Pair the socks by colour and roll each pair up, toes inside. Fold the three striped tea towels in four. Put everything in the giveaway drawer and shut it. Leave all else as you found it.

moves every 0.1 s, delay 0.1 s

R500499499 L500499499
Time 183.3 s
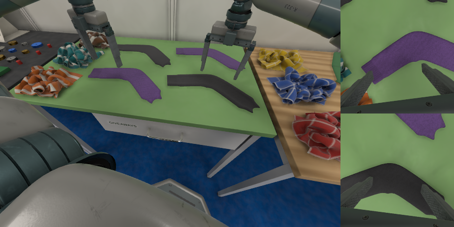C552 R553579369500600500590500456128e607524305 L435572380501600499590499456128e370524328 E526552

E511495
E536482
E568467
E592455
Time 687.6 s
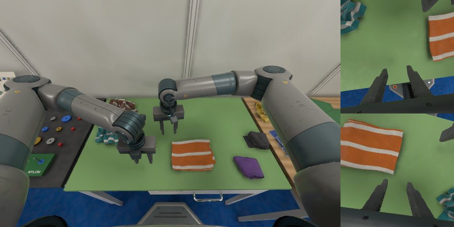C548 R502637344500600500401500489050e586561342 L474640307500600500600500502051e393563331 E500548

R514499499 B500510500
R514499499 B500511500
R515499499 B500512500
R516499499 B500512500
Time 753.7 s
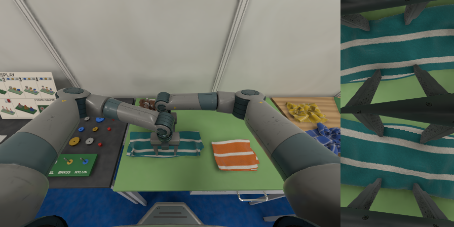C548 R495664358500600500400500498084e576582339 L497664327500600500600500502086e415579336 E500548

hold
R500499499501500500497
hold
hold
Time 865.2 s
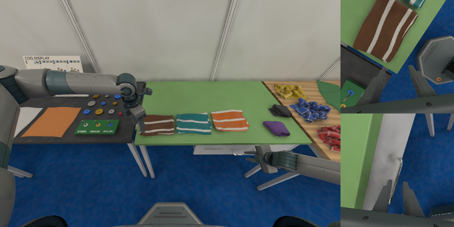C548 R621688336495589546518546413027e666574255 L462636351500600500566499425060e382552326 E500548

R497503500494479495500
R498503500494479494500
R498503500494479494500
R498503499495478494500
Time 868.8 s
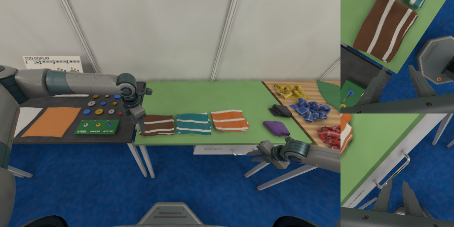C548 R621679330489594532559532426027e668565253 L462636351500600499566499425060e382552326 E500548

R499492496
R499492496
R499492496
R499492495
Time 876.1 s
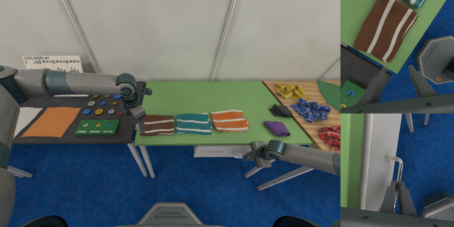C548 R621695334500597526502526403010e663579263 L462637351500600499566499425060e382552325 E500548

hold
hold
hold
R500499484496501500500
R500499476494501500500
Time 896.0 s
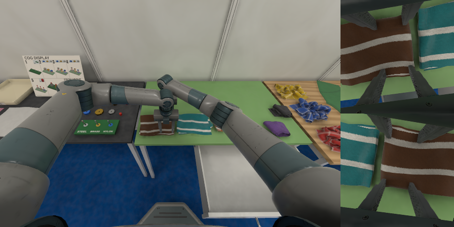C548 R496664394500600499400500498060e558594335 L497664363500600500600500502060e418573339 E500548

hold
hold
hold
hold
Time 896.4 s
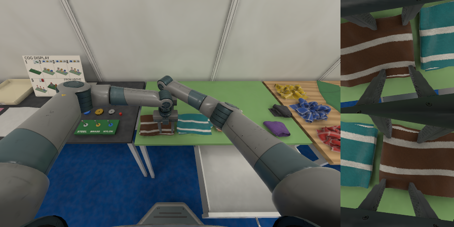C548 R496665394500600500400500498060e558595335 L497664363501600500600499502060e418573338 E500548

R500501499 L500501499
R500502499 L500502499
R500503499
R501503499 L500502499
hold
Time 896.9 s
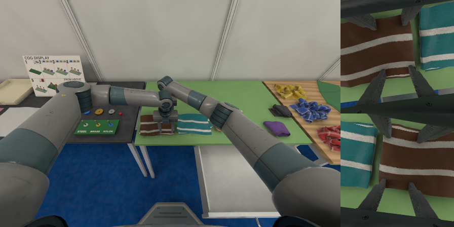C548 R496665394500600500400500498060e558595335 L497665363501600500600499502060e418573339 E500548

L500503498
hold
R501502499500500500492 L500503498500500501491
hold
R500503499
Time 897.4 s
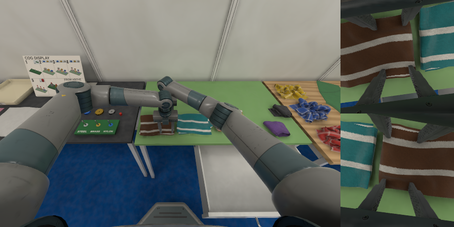C548 R496665394500600500400500498052e558595335 L497665363501600500600499502051e418574339 E500548

hold
R500502498500500501494 L500502499500500501495
hold
L500502499
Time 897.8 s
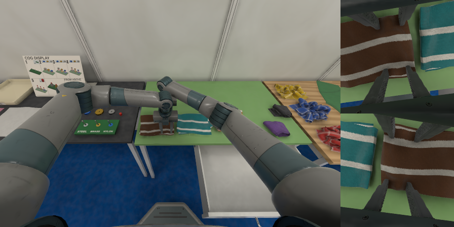C548 R496665394501600501400501498046e558595335 L497665363501600500600499502046e418574339 E500548

R500502499
R500502499500500501493 L499503499500500501493
hold
L500502499
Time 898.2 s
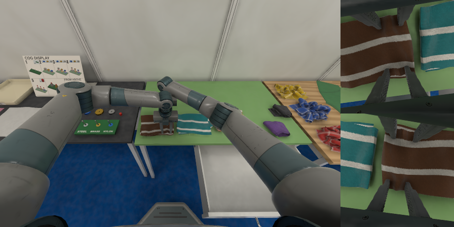C548 R496665394500600501400500498040e558595335 L497666363501600500600499502040e418574339 E500548

hold
R500503499499500501493 L500502499500500500493
hold
R500503498500500501493 L500502499500500500493
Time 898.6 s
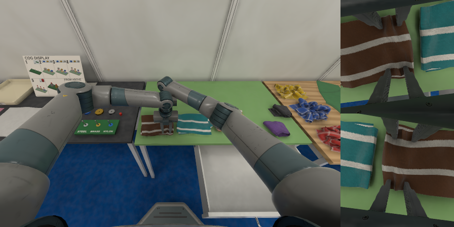C548 R496665394500600501400500498033e558595335 L497666363500600500600500502033e419574339 E500548

R500502498 L500503499
R500502499500500500493 L500503499500500500493
hold
R500503499500500500492 L500503498500500500492
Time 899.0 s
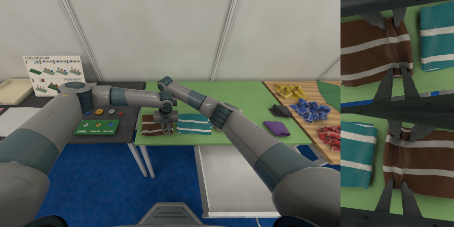C548 R496665394500600500400500498021e558595335 L496665363500600501600500502022e418574339 E500548

hold
R501503499500500501494 L500503498500501500493
R501502499
R501502499500500500495 L500503498499500500494
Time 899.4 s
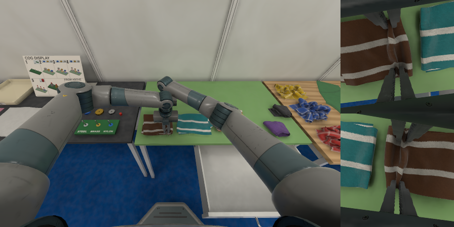C548 R496665394500600500400500498009e558595335 L496665363500600501600500502012e418574339 E500548

R500502499500500500495 L500503498499500500494
L500503497499500500495
L501503497
R501502499
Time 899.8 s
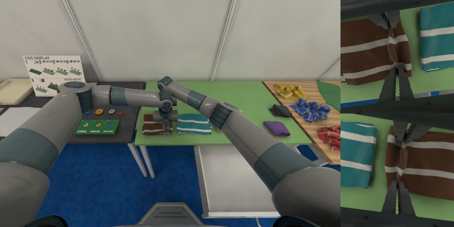C548 R496666394500600500400500498006e558595335 L496665363500600500600500502004e418574339 E500548

hold
hold
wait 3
R501503499500500500510 L501503498500500500510
R501502499500500500503 L501503498499500500504
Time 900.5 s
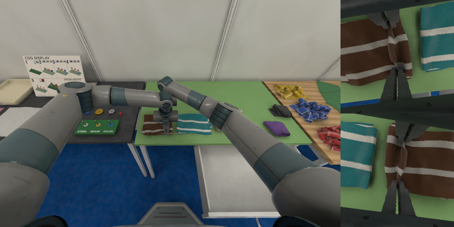C548 R496665394500600500400500498006e558595335 L496665363500600501600500502004e419574339 E500548

R500502499500500500503 L500502497499500500503
R500501499 L500501498
hold
L500502498
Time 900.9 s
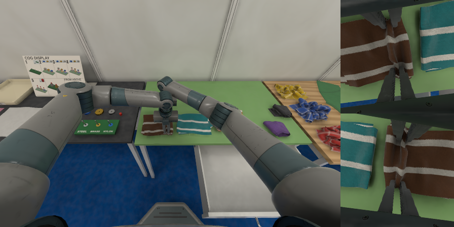C548 R496666394500600500400500498014e558595335 L497666363500600500600500502012e419574339 E500548

R501501499500500501506 L500502498500500500507
hold
R501502499
hold
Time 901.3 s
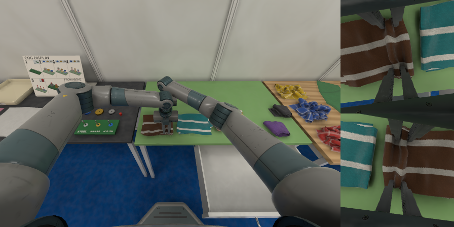C548 R496666394500600500400500498020e558595335 L497666363500600500600500502018e418574339 E500548

R501502499500501500506 L499502499500500500507
hold
hold
R501501499500500500500
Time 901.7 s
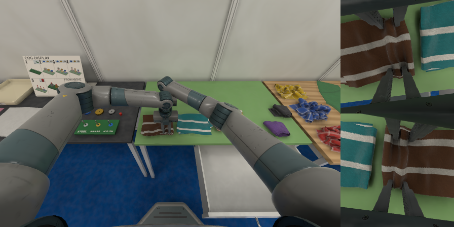C548 R496666394500600500400500499026e558595335 L497666363501600500600499502025e418574339 E500548

R501502499500500500506 L499502499500500501506
hold
hold
hold
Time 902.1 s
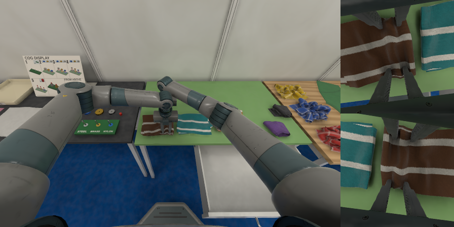C548 R496666394500600500400500499031e558595335 L496666363500600500600500502030e419574339 E500548

R500501498500500500507 L500502498500500500507
L499502498
R500502499
hold
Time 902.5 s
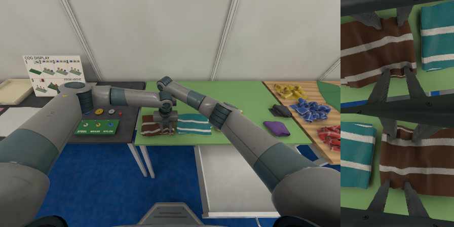C548 R496666394500600500400500499038e557595335 L496666363500600500600500502036e418574339 E500548

R500501499500500501500
hold
hold
R501502499
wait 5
R501501498
hold
hold
R500502499
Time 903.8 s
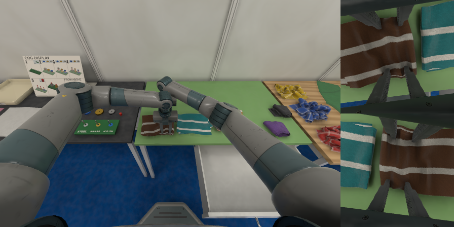C548 R495666394500600500400500498038e558595335 L496666363500600500600500502036e418574338 E500548

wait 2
L500501499
L500502499
hold
R501501498
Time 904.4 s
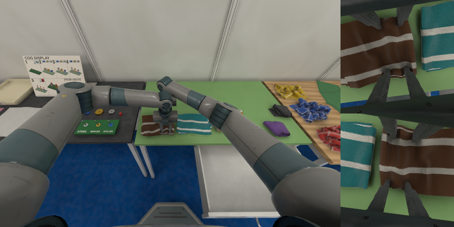C548 R495666394500600500400500499038e557595335 L496666363500600500600500502037e418574339 E500548

hold
hold
R501502499
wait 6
R500501499
hold
hold
hold
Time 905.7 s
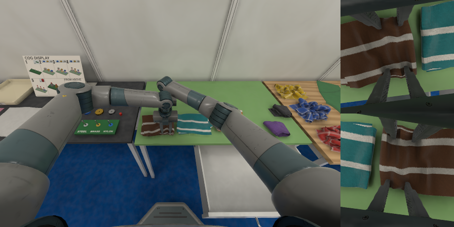C548 R495666394500600500400500499038e557595335 L496666363500600500600500502037e418574339 E500548

R501502498
hold
hold
R501501499
hold
R501502499
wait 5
R500501499
hold
hold
R501502498500500500506 L500501498500501500507
R500502498
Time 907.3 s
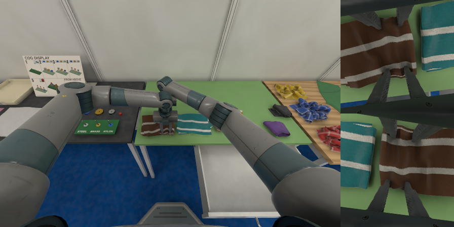C548 R495666394500600500400500499038e557595335 L496666363500600500600500502037e418574339 E500548

L499502499
hold
R501502499500500501506 L499502499500500500507
R500501499
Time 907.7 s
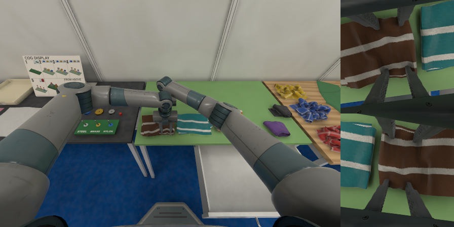C548 R495666394501600500400501498050e557595335 L496666363501600500600499501049e418574338 E500548

hold
R500502499
R500502499500500501506 L499502498500500501507
hold
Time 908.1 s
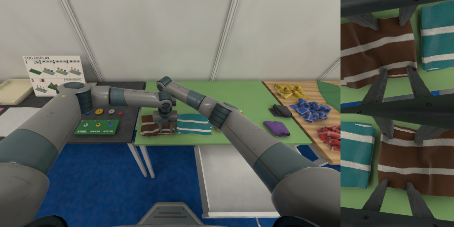C548 R495666394500600500400500498056e557595335 L496666363501600500600499502055e418574338 E500548

hold
L499502499
hold
R501501499500500500500
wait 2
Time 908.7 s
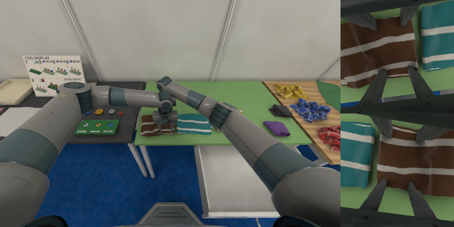C548 R495666394500600500400500498056e557595335 L496666363500600500600500502055e418574339 E500548

R501496499 L499496498
R501490499 L499490498
R501486499 L500486499
R500483499 L501483499
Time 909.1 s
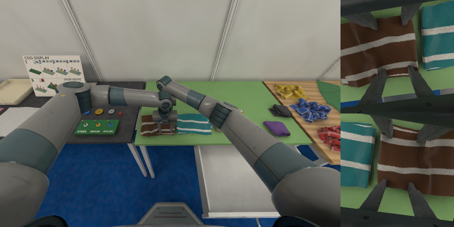C548 R495664393500600500400500498056e557595335 L495664362500600500600500502056e418574338 E500548

R500482498 L501482499
R500484498 L500483499
R500488498 L500488499
hold
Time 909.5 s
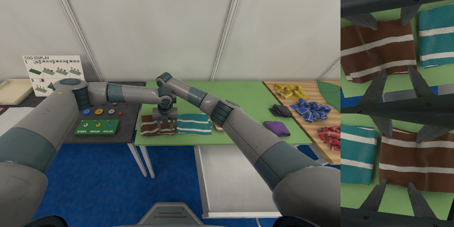C548 R495659393500600500400500498056e559593336 L495659363500600500600500502056e417571339 E500548

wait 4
R501499499
L501499499
hold
hold
hold
R505490501500500500497 L502504501
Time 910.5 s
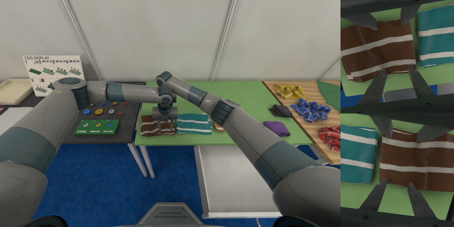C548 R495658393500600500400500498056e559592336 L496658363500600500600500502056e417570339 E500548

R509482503500500500494 L502508502
R515476504 L502511503
R519475503 L501511503500499500500
R525477502 L500509503
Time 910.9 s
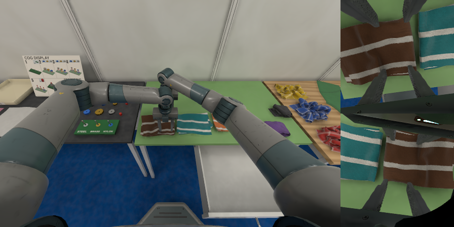C548 R499652395500600500400500498050e562589337 L496661364500600500600500502056e418572339 E500548

R528479502 L499507502
R534482502 L497505502
R538483501 L495505501
R542484501 L493504501
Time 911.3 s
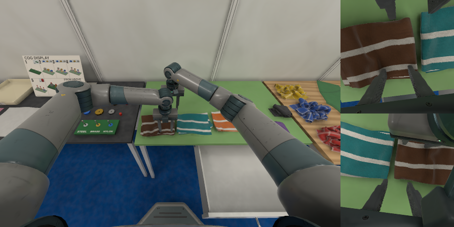C548 R507647396500600500400500498050e568587338 L496663365500600500600500503056e418573338 E500548

R543484500499500500497 L491503500
R543483500 L487501500
R543481499 L482500500e484497496
R544479499 L473499500e479495495
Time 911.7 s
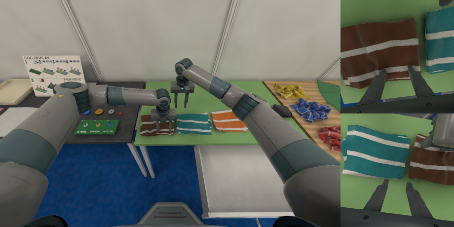C548 R522641396500600500400500498047e582585337 L491664365500600500600500503056e414574337 E500548

R545478498500500500497 L466499500
R546477498e537485494 L460499500
R546476498e537481494 L457499499
R546476497 L456499499
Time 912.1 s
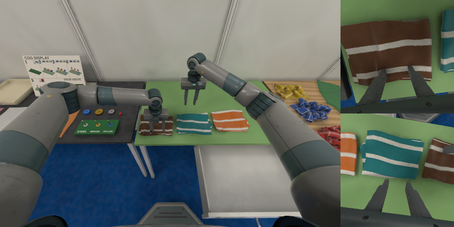C548 R536634396499600500400499498044e595581335 L480664365500600500600500503056e404572334 E500548

R545477497500500500496 L458499499
R543476497e532478493 L463499500
R542476497e530474494 L469498501500502500497
R540476496 L477494503500507500500
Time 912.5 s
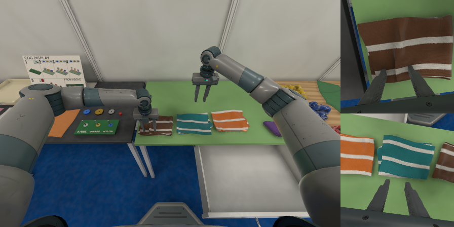C548 R550627396499600500400499498040e607574333 L468664365500600500600500502053e394571330 E500548

R539476495 L483488506500514500497
R538476494 L487480511500519500500
R536476494e524477491 L490474516500522500500
R531478494e521477492 L492472519500523501500
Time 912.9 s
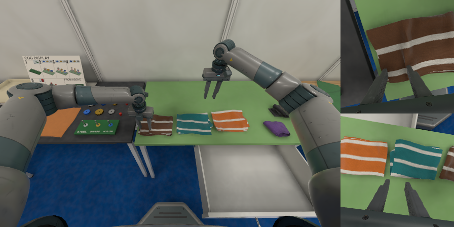C548 R562620395499600500400499498040e616569329 L463660368501600500599499485050e391567329 E500548

R526480494 L494473521500523501500
R519485494 L495478520500522501500
R514487495 L497483520500521500496
R511490495 L497487519500520500500
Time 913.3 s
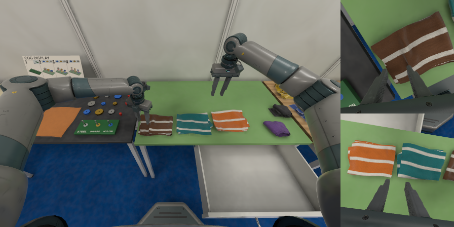C548 R570615393499600500400499498040e621563327 L461652375500600500592500461049e392562330 E500548

R508490495 L497489519500520500496e510493506
R507491495 L497489519500520500500e510492506
R506492496e503492499 L498490519500520500500
R506493496 L498492519500520500500
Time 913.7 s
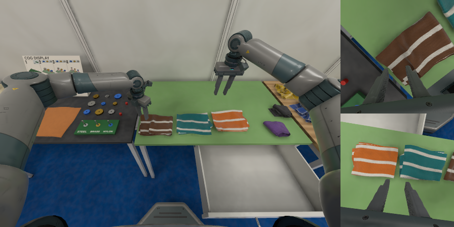C548 R572612392499600500400499498040e623562326 L460649381500600499583499444045e394560331 E500548

R505494496 L498493520501520500497
R504495496 L498493520501520500500
R503495497 L498494520501520500500
R502496497 L499495521500520501500
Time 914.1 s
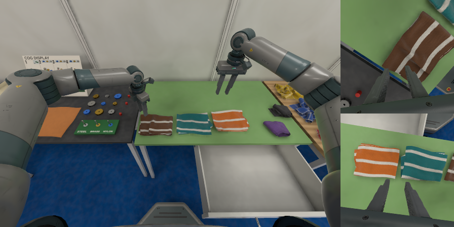C548 R574611391499600500400499498040e625560325 L460647388500600499566499425042e397559333 E500548

L499497520500518501500
L500498514500513500500
R500498498 L499499508501507500497
hold
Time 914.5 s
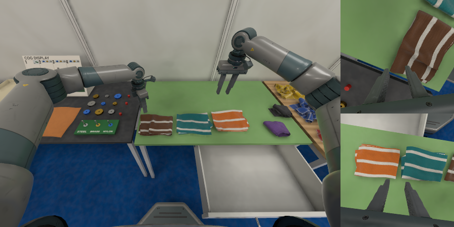C548 R574610391499600500400499498040e625560324 L459646394500600499553499415041e401559335 E500548

hold
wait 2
L500499499500500500500
hold
hold
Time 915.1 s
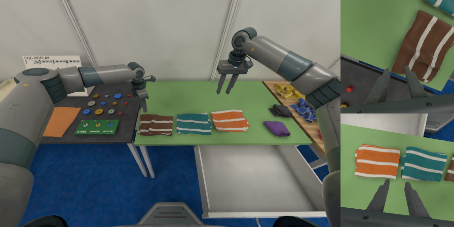C548 R574610391499600500400499498040e625560324 L459646394500600500552500415039e401559335 E500548

hold
hold
R499499499
L499498498
hold
R499499499
L499499499
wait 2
B496501500
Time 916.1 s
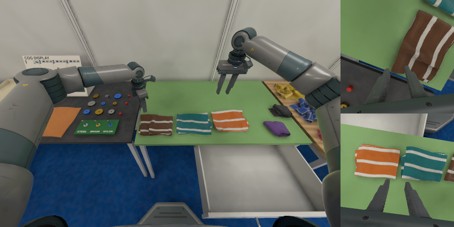C548 R574610391499600500400499498040e625560324 L459646394500600500552500415039e400559335 E500548

B484504500
B468507499
B457509499
B455510500
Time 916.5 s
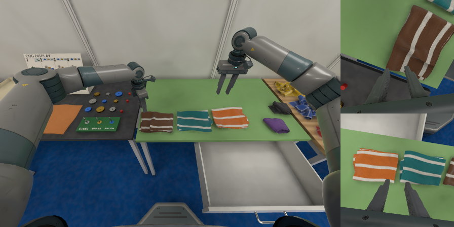C548 R574610390499600500400499498040e625559322 L459646392500600499552500415039e400559333 E500548

B461509500
B475506500
R500505506
hold
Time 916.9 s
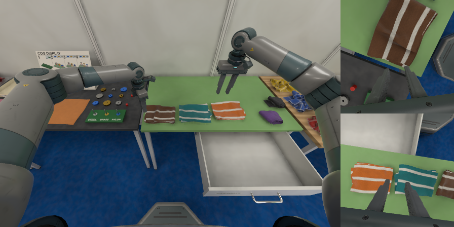C548 R574609393500600501400500498040e625560328 L459646396500600500552500415039e402560338 E500548

hold
hold
hold
hold
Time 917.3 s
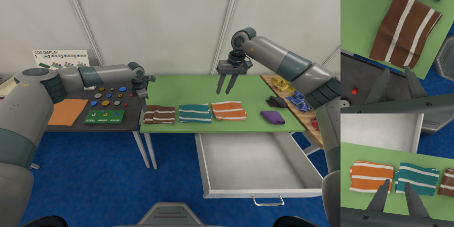C548 R574610391499600500400499498040e625560324 L459646393500600500552500415039e400559334 E500548

hold
hold
hold
hold
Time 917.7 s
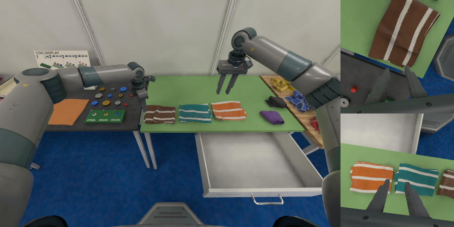C548 R574610391499600500400499498040e625560324 L459647394500600500552500415039e401559334 E500548

hold
hold
hold
hold
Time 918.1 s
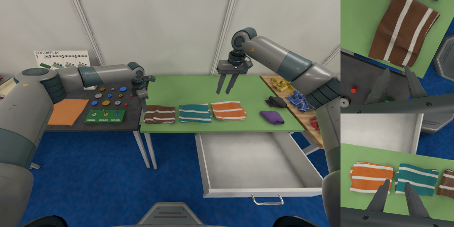C548 R574610391499600500400499498040e625560325 L459646394500600500552500415039e400559335 E500548

R499500499
R497500498500499501500
R493500498500498503500
R489501498500497505500e498502501
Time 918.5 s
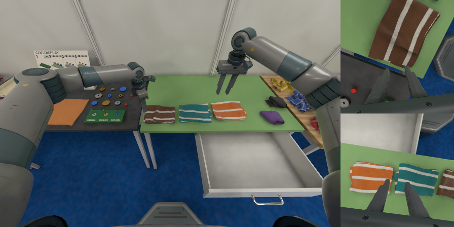C548 R574610391499600500400499498040e625560324 L459646394500600500552500415039e400559335 E500548

R484503497500496506500e498501501
R480504497500494508500e498498502
R475505496500493511500e499501501
R470504495500492513500e499501501
